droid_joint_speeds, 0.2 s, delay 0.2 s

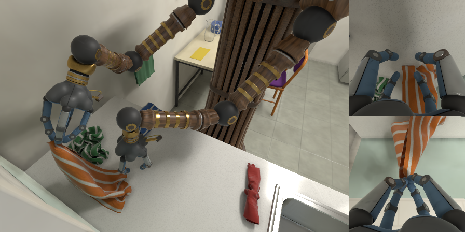R joints 34 54 -48 100 31 -88 -24, 902 -230 1242, 70 10 -71, 39 77 50, 0, tips 0 -7 178, 14 -1 180, 0 13 180, -13 -2 181. L joints -22 42 -11 71 7 -106 -47, 753 -118 977, 10 -6 -99, -17 98 -7, 68, tips 0 44 179, 43 0 179, 0 -43 179, -43 0 179. Torso joints 467. Camera 936 250 1701, -53 -40 -75, -61 79 0

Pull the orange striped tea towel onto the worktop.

[0.00, 0.00, 0.00, 0.00, 0.00, 0.00, 0.00, 1.00, 0.000, 0.000, 0.000, 0.000, 0.000, 0.000, 0.000, 0.000, 0.000, 0.000, 0.000, 0.000, -0.07, 0.15, -0.01, -0.33, 0.02, 0.01, 0.01, 0.65, 0.000, 0.000, 0.000, 0.000, 0.000, 0.000, 0.000, 0.000, 0.000, 0.000, 0.000, 0.000, 0.000]
